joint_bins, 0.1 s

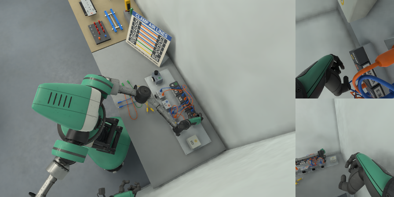R joints 77 109 -58 128 136 -40 13, 416 -258 321, 7 70 -71, 98 9 19, 13, tips 17 27 107, 17 67 108, 6 43 74, -10 41 66, -22 39 60. L joints 74 15 -68 51 -7 -82 10, 712 285 113, 0 93 -38, -100 3 8, 13, tips 17 -28 106, 17 -67 108, 7 -44 74, -10 -40 66, -21 -39 60. Torso joints 231. Base. Camera 480 -200 1425, -9 35 -93, 96 26 0

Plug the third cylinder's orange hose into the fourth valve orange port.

128 128 128 128 128 128 128 35 128 128 128 128 128 128 128 128 128 128 128 128 128 128 128 124 143 137 156 140 127 122 34 128 128 128 128 128 128 128 128 128 128 128 128 128 128 128 128 128 128 128
